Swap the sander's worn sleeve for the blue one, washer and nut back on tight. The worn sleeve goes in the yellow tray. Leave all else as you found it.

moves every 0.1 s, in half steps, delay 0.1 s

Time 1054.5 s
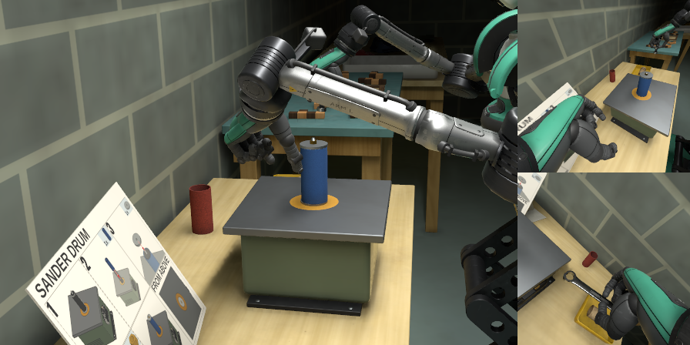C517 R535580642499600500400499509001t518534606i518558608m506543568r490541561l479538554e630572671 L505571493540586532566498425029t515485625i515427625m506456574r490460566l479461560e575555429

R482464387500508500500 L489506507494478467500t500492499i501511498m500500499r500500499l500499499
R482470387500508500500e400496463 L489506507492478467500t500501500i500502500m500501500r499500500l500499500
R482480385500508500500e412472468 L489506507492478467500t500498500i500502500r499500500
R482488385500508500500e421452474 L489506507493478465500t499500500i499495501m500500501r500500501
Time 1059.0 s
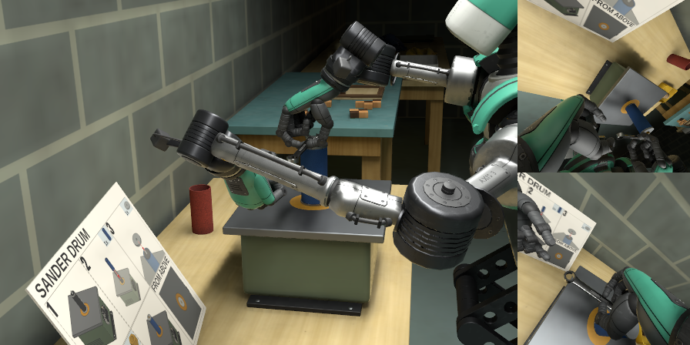C517 R519583548500600500404500528001t518534606i518558608m506543568r490541561l479538554e562555623 L501582515554500584500400500020t515477624i515429625m506457575r490460566l479461560e553578444

hold
hold
hold
hold
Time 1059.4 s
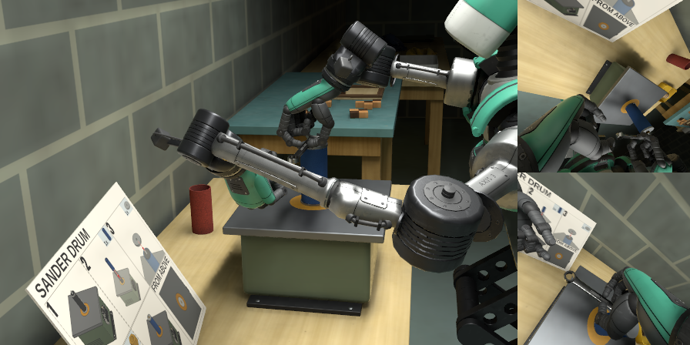C517 R519583548500600500404500528001t518534606i518558608m506543568r490541561l479538554e562555622 L502582515554500584500400500020t515477624i515429625m506457575r490460566l479461560e552579444

hold
R500508502497500497500
R501514504494498493500e503502514
R502520508493496489500e505502519
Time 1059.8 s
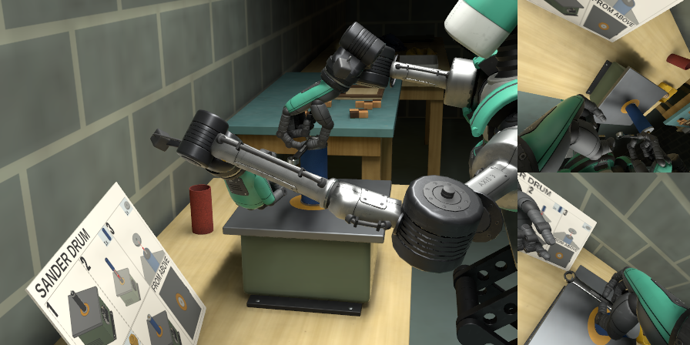C517 R519584548501600499404501528001t518534606i518558608m506543568r490541561l479538554e561556623 L501582515554500584500400500020t515477624i515429625m506457575r490460566l479461560e552579444

R502518510493496489500e505502519
R503514512e507496521
R501504514e509488520
R500498516e511482518
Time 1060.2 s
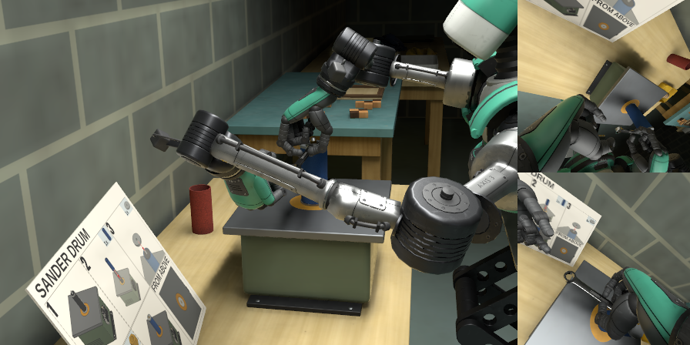C517 R519587550506600495404507526001t518534606i518558608m506543568r490541561l479538554e563555627 L501582515554500584500400500020t515477624i515429625m506457575r490460566l479461560e552580444

R502500516e511486520
R502498516
R501500514
R500500508500500498500
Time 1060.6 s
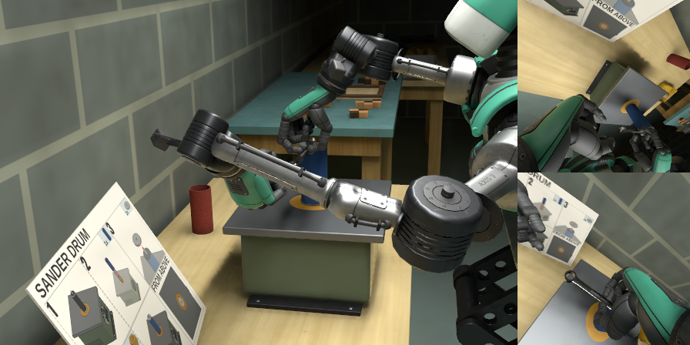C517 R520587553506600495404507526001t518534606i518558608m506543568r490541561l479538554e565553630 L501582515554500584500400500020t515477624i515429625m506457575r490460566l479461560e552579444

hold
hold
hold
L504500509
L509504520
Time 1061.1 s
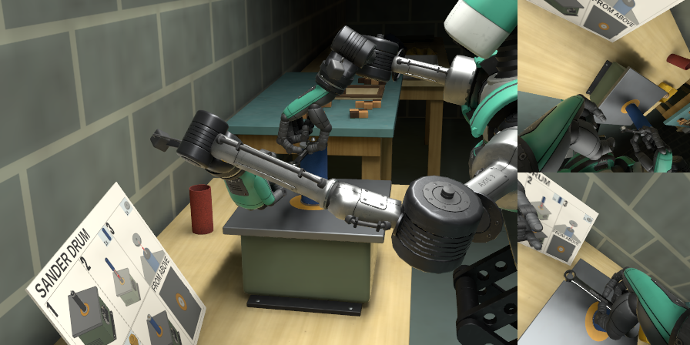C517 R519587554507600495404508526001t519534606i518558608m506543568r490541561l479538554e565553630 L501582515554500584500400500020t515477624i515429625m506457575r490460566l479461560e552579444

L517510537
L523512550500498500500
L524512556
L524510554
